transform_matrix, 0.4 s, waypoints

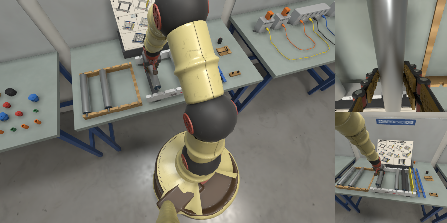R 624 -197 130, 37 -14 -92, 36 93 0, 47. Base. Camera 28 150 901, 34 -28 -90, -62 -78 0
matrix: -0.854 0.363 0.373 0.624 0.334 0.932 -0.142 -0.197 -0.399 0.003 -0.917 0.130; gripper: 0.047
base: 0.000 0.000 0.000

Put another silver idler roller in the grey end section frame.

matrix: -0.853 0.367 0.372 0.590 0.336 0.930 -0.148 -0.285 -0.400 -0.001 -0.917 0.127; gripper: 0.037
